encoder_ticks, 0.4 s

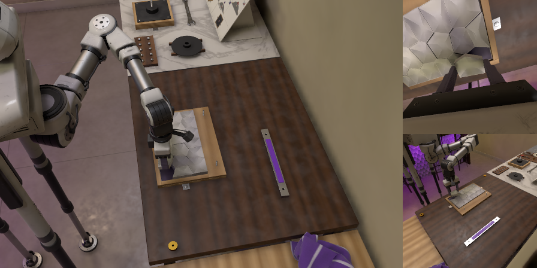R joints -58 102 89 141 82 82 -68, 540 -65 69, 1 1 -100, -25 -97 -2, 59. Torso joints 635. Base. Camera 413 -822 1154, 20 59 -78, 95 -31 0
1384,3212,3060,3653,2981,2978,1279,59,635,0,0,2048

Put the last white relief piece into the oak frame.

1438,3212,3081,3643,2990,2962,1158,50,635,0,0,2048
